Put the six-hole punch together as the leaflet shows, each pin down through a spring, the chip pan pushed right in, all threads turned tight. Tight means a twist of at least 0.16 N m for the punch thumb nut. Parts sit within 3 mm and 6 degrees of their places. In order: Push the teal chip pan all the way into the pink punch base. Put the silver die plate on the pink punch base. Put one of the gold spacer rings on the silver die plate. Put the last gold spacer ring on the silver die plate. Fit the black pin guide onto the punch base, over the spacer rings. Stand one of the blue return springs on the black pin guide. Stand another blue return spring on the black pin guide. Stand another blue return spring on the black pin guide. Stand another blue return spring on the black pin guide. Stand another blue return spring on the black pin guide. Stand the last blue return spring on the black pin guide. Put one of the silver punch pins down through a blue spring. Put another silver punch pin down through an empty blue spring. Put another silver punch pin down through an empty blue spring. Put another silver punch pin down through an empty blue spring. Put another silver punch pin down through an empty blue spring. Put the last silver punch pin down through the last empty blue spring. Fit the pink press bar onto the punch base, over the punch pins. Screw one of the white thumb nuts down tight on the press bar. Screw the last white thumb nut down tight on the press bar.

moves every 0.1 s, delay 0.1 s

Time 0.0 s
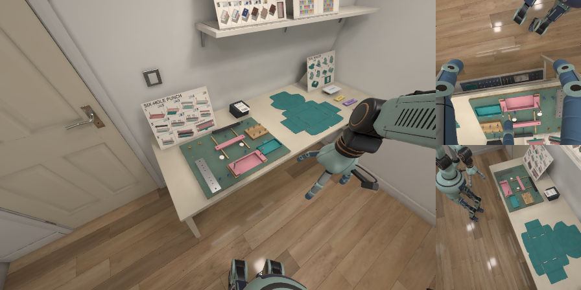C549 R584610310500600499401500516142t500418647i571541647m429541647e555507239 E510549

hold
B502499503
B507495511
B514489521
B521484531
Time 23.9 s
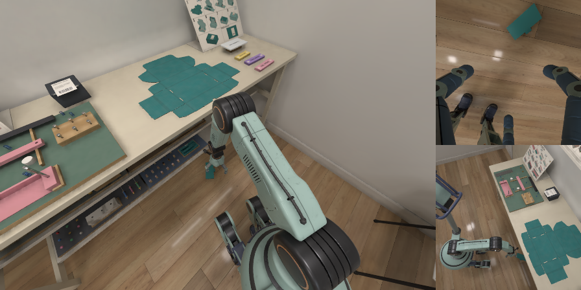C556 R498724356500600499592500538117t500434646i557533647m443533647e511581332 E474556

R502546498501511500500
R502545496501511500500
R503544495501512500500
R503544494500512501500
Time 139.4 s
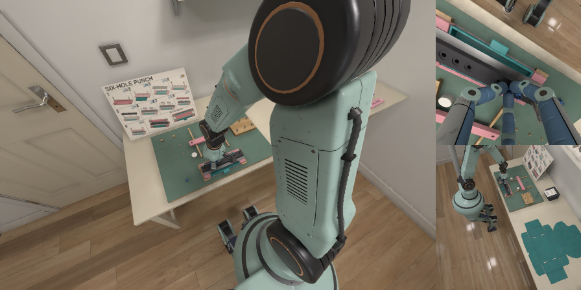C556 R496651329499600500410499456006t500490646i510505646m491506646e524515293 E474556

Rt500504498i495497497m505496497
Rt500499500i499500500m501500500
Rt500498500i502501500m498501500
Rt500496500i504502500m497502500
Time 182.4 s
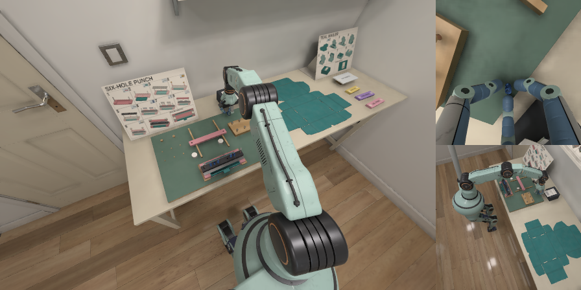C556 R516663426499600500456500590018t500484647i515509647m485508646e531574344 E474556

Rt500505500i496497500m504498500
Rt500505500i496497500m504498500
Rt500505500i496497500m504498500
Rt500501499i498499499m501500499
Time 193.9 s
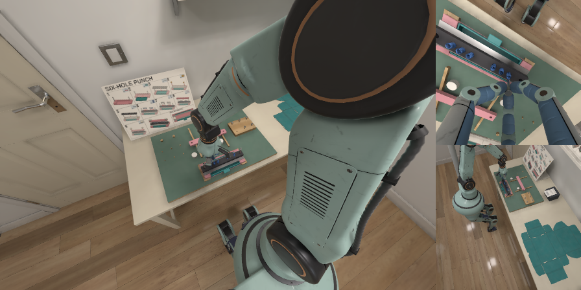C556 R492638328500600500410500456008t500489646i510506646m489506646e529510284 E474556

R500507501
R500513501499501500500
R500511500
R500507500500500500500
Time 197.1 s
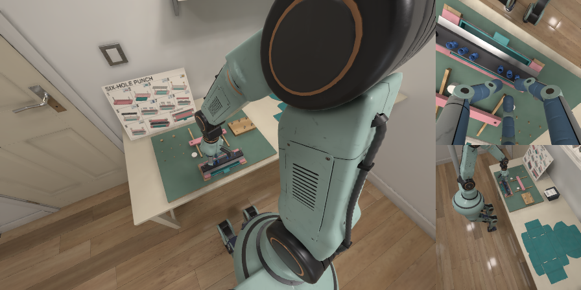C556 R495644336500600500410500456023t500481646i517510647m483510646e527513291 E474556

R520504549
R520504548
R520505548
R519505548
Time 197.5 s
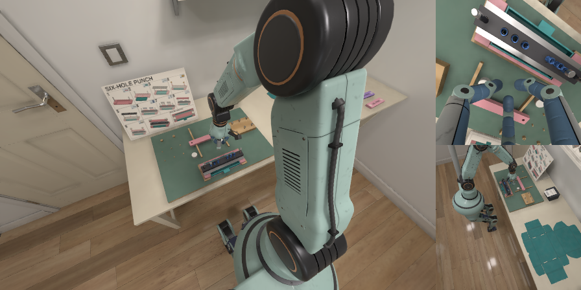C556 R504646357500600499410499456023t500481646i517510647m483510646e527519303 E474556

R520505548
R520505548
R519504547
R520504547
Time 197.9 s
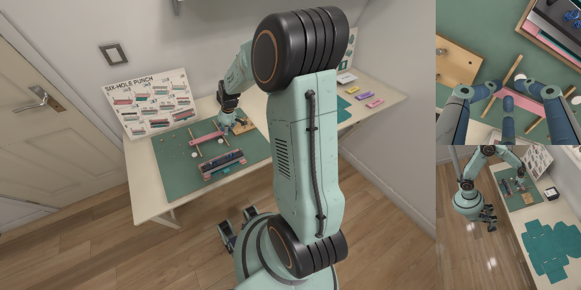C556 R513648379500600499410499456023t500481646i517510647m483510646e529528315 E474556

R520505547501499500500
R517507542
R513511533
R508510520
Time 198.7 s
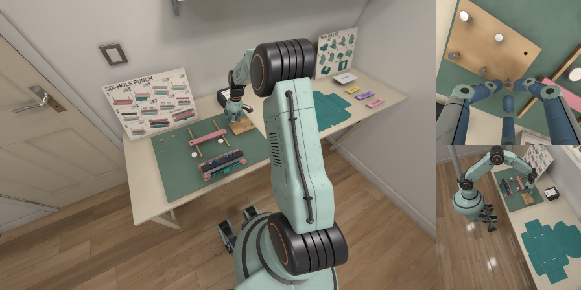C556 R521652398500600500410500456023t500481646i517510647m483510646e532540327 E474556

R500506501
R500512501
R500513501
R500511500
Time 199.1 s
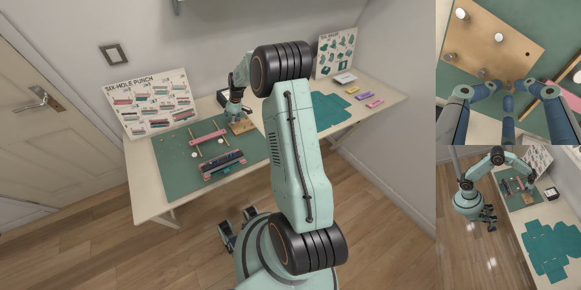C556 R521656399500600500410500456023t500481646i517510647m483510646e532542329 E474556

R500507500
hold
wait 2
Rt500504500i496497500m503498500
hold
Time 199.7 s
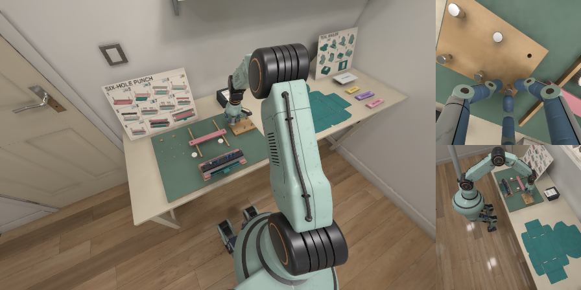C556 R521658399500600500410500456022t500481646i517510647m483510646e532543330 E474556

Rt500504500i496497500m503498500
Rt500504500i495498500m504498500
Rt500504500i495498500
Rt500504500i495498499m504498500
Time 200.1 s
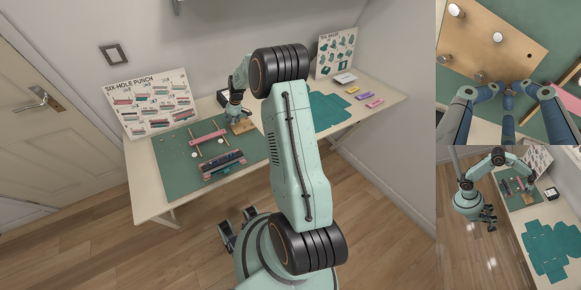C556 R521658399500600500410500456011t500487646i511507647m488507646e532543330 E474556

Rt500499500i500500499m504498500
Rt500503498i495497497m503498498
Rt500506497i491494495m507496496
Rt500507497
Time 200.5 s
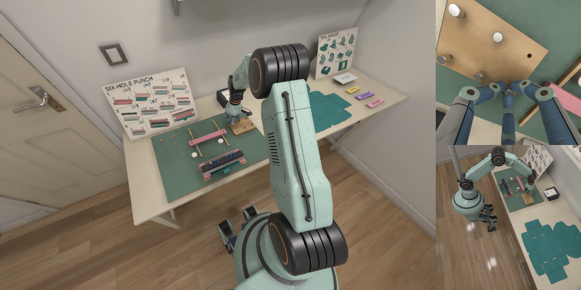C556 R521658399500600500410500456009t500487646i510506647m489506646e532543330 E474556

R500493500i492495496
R500481500
R497476490m506496496
R490480471
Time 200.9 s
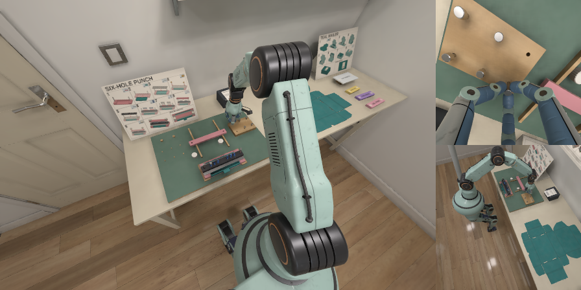C556 R521653398500600500410500456008t500488646i510506647m489506646e532539326 E474556

R484485458
R482488453
R483490452t500507497i491495495m508496496
R483491453t500508496i490494494m509495495
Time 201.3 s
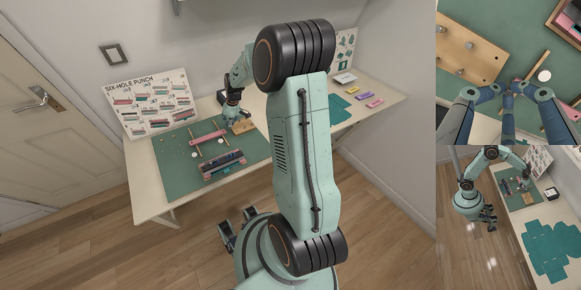C556 R514646380500600501410500456008t500488646i510506647m489506646e530526313 E474556

R482492452
R482492452t500508496i490493494m509494495
R482491452499501500500
R483491453
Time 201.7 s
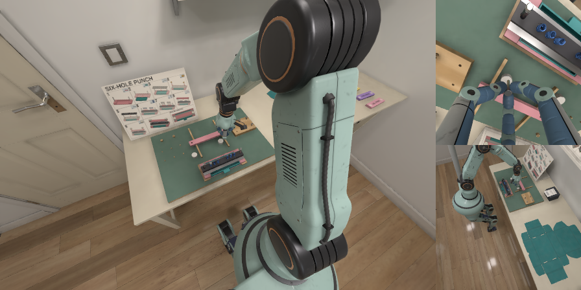C556 R507642359500600501410500456007t500488646i509505646m489506646e529517299 E474556

R483491452
R482491453
R484494458
R487499464
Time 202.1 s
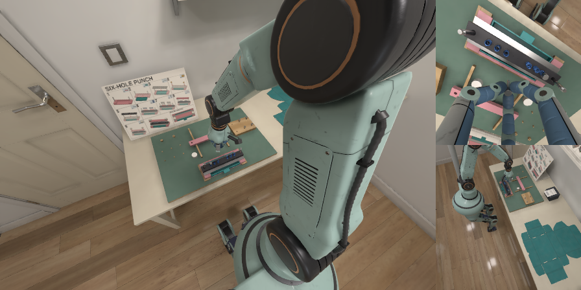C556 R499638338500600501410501456007t500488646i509505646m489506646e530511287 E474556

R491501477
R496501491
Rt500507497i492495496m508495496
Rt500506498i493495497m506496497
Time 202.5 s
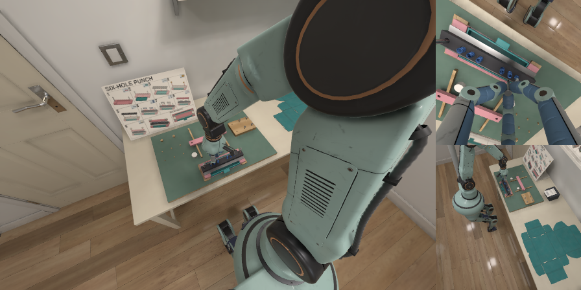C556 R496639330500600501410500456007t500488646i509505646m489506646e530510284 E474556

R500500500499500500500t500506497
Ri493495496
hold
R500503500
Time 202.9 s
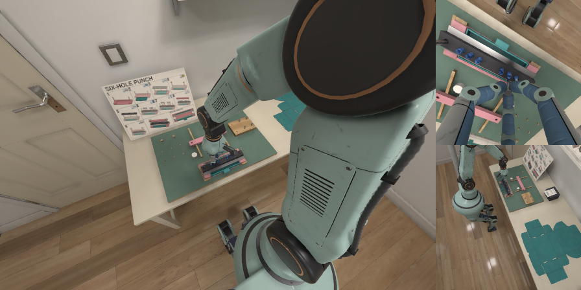C556 R496639330500600500410500456008t500488646i510506647m489506646e530510284 E474556

R500509499
R500512499
R500509499
R500506500
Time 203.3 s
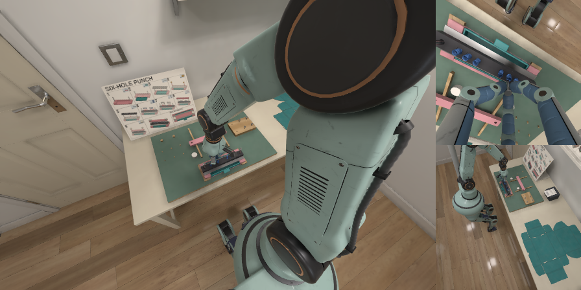C556 R496642330500600500410500456008t500488646i509505647m489506646e529511287 E474556

hold
Rt500507497i492494496m508495496
Ri491494495m509494495
Rt500508496i490494494
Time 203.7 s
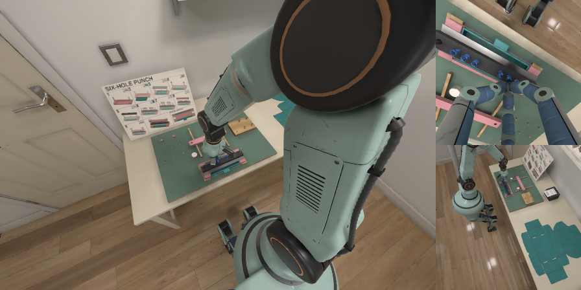C556 R496643330500600500410500456007t500489646i509505646m489506646e528511287 E474556

hold
hold
R500497499i491494495
R500493499
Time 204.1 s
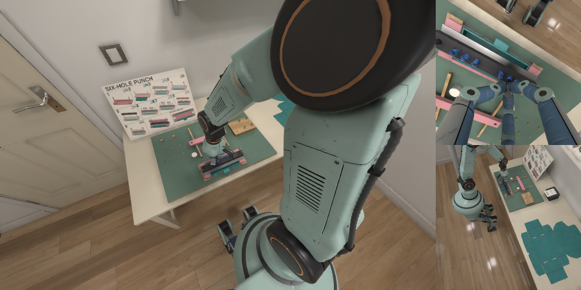C556 R496643330500600500410500456007t500489646i509505646m489506646e529511287 E474556

R500490500t500507497i492495496m508494496
R500490500t500505498i494496497m506495497
R500494500m506495496
Rt500506497
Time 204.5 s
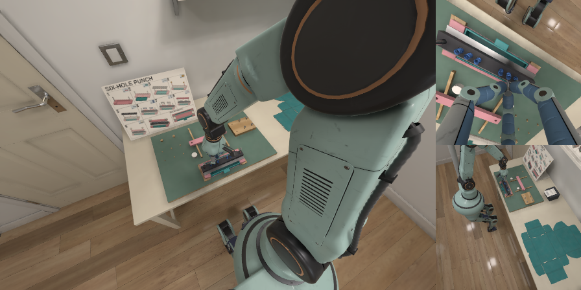C556 R496639330500600500410500456008t500488646i509505647m489506646e530510284 E474556

hold
hold
R500507500
R500513500
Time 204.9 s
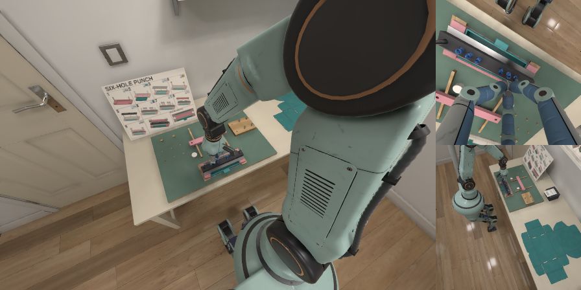C556 R496639330500600500410500456008t500488646i509505647m489506646e530510285 E474556

R500512500
R500508500
R500504500
Rt500507497i493495496m507495496
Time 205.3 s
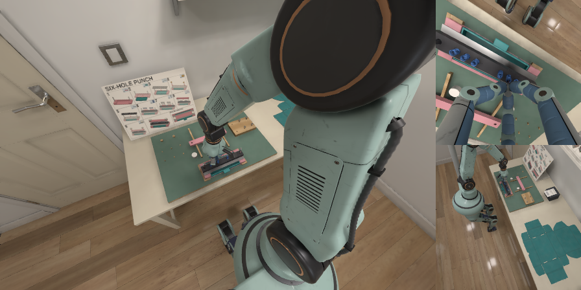C556 R496643330500600500410500456008t500488646i509505647m489506645e528511287 E474556

Ri492494495m508495496
Rt500508496i491493494m509494495
Ri491494495
hold
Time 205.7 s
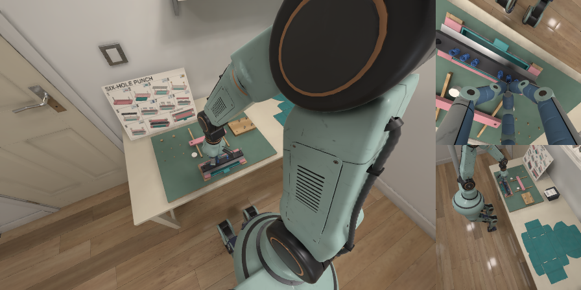C556 R496643330500600500410500456007t500488646i509505646m489506645e528511287 E474556

hold
R500498499
R500493499
R500490500t500507497i492495496m507495497
R500490500t500506497i494496496m506496497
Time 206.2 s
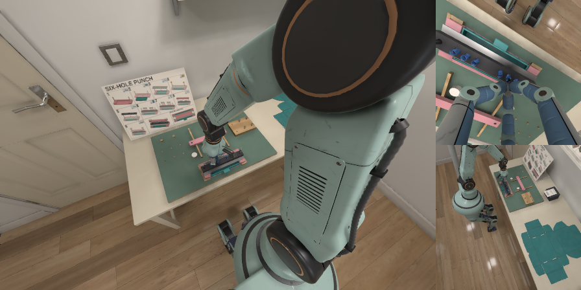C556 R496641329500600500410500456007t500488646i509505647m489506645e529510285 E474556

R500494500
hold
Ri494496497
hold
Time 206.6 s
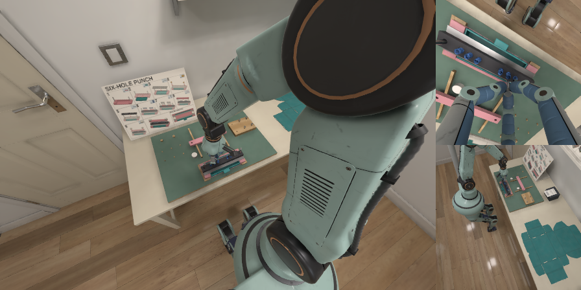C556 R496639330500600500410500456008t500488646i510505646m489506646e530510284 E474556

hold
R500504500
R500508499
R500509499
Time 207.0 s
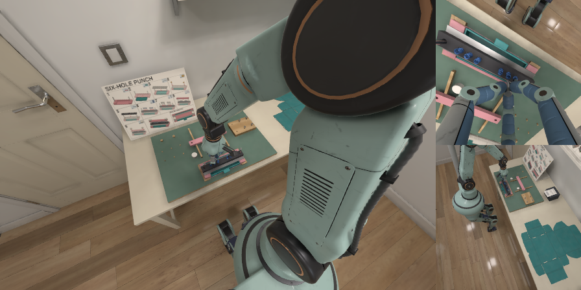C556 R496640330500600500410500456008t500488646i510505647m489506646e529510286 E474556

R500507500
R500504500
hold
hold
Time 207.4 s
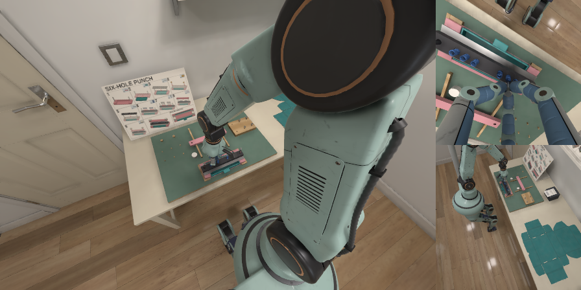C556 R496643329500600500410500456008t500488646i510505647m489506646e528511287 E474556

R500501500
R500502500
R500502500
R500502500
hold
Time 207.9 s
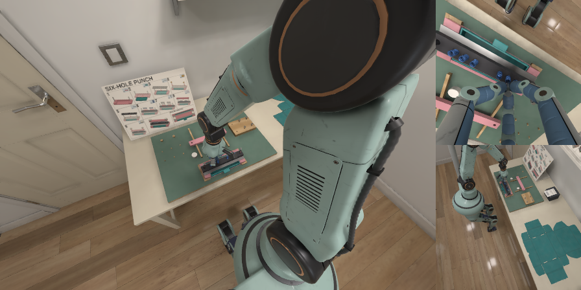C556 R496643329500600500410500456008t500488646i510505647m489506646e528511287 E474556

hold
hold
R500503500
R500507500
R500508500
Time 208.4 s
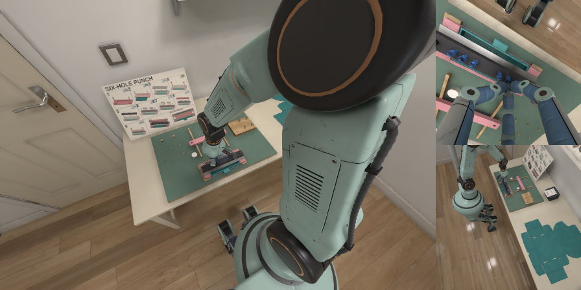C556 R496645329500600500410500456008t500488646i510505647m489506646e527512288 E474556

R500507500
R500506500
R500505500
R500503500
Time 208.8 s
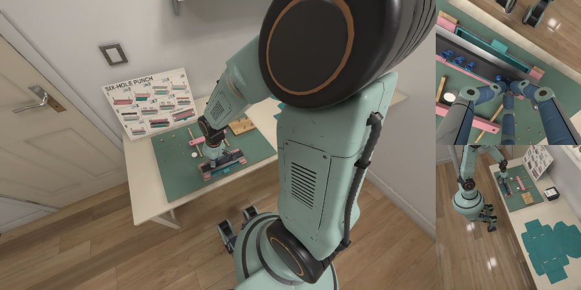C556 R496648329500600500410500456008t500488646i510505647m489506646e526513290 E474556

hold
hold
Rt500504498i495497497m504496497
Rt500501499i498499499m502499499
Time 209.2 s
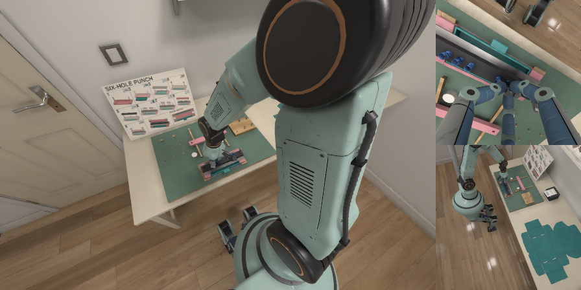C556 R496648329500600500410500456008t500488646i510505647m489506646e526513290 E474556

Rt500499500i501501500m499501500
Rt500497500i503502500m497502500
Rt500495500i504503500m496502500
Rt500495500i506503500m495503500
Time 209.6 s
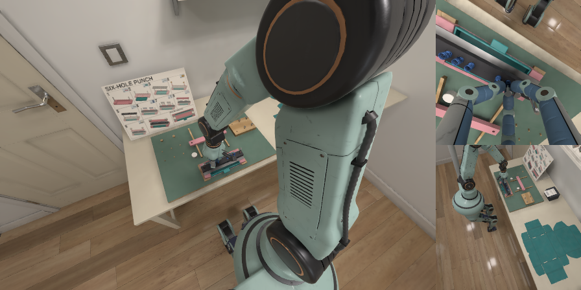C556 R496648329500600500410500456014t500485646i512507647m486508646e526513290 E474556

Rm497501501
Rt500496501i503501500m499501501
R500499501
R502492504t500499501
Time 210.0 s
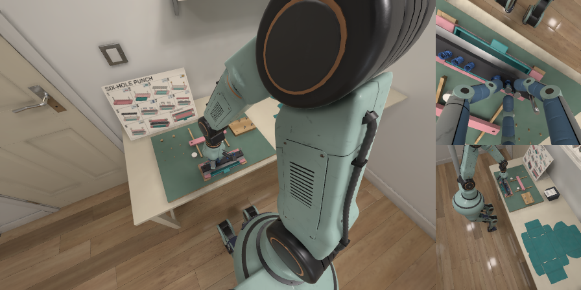C556 R496648329500600500410500456023t500480646i517509647m484510647e526513290 E474556

R507485509
R516489522t500501500
R525499535
R528504541
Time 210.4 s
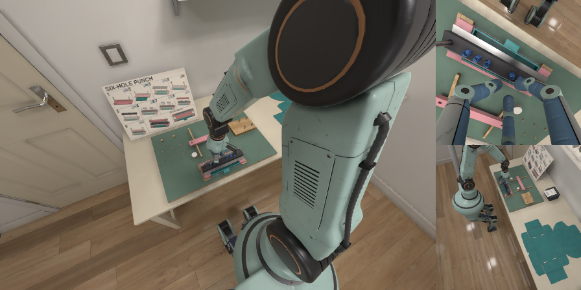C556 R502644339500600499410499456023t500481647i517509647m484510647e529513292 E474556

R529504542
R529504541
R530504541501500500500
R530505542
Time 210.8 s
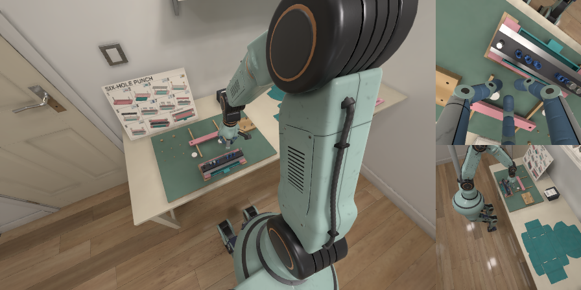C556 R515646357499600499410499456023t500481647i517509647m484510647e532518302 E474556

R529505541
R528504541501499499500
R529504542
R529504541
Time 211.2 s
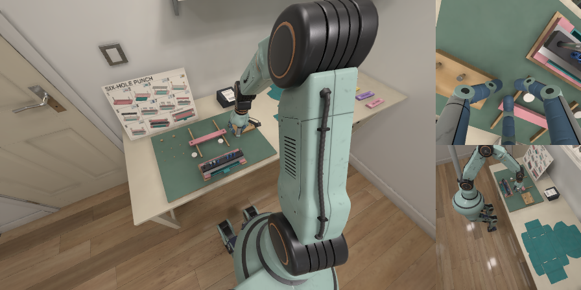C556 R528648376499600499410499456022t500481647i517509647m484510647e536525313 E474556

R528505540
R523509532
R516511522
R507507511
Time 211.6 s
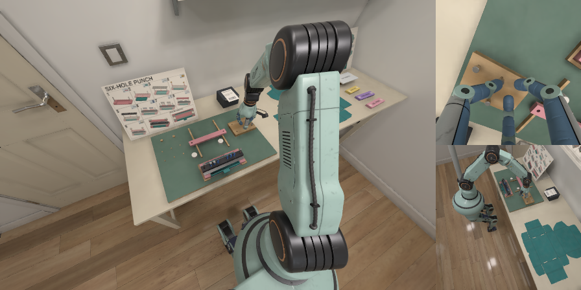C556 R538651390499600499410499456022t500481647i517509647m484510647e540533323 E474556

hold
R500500500
hold
hold
R500506500
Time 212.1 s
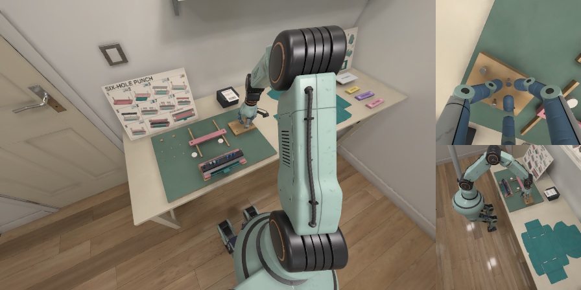C556 R539652391500600500410500456022t500481647i517509647m484510647e540534323 E474556

R500512500
R500513500
R500511500
R500507499
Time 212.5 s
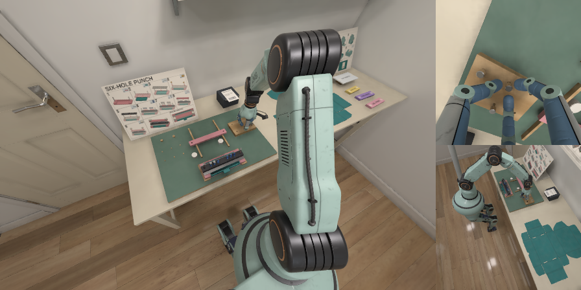C556 R539657391500600500410500456022t500481647i517509647m484510647e540536326 E474556

hold
hold
hold
Rt500505500i495498500m504497500
hold
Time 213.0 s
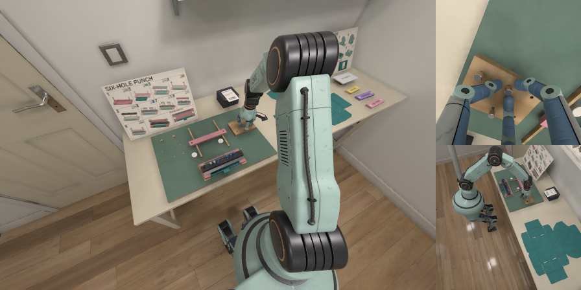C556 R539658390500600500410500456020t500482647i516509647m485509647e540537326 E474556

Rt500505500i495498500m505497500
Rt500505500i495497500m505497500
Rt500505500i495497500m505497500
Rt500501499i499499499m502499499
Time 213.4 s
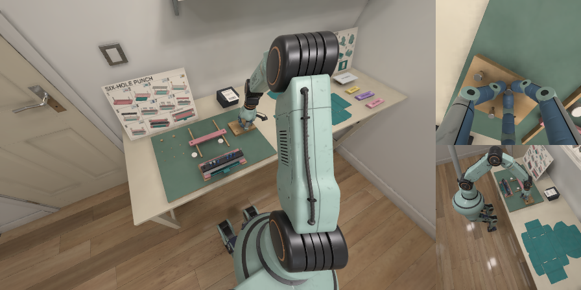C556 R539658390500600500410500456009t500488647i511507648m489506648e540537326 E474556

Rt500504497i495497496m506497496
Rt500507496i491495494m510495494
Rt500509495i488493493m511493493
Rt500509496m511494494
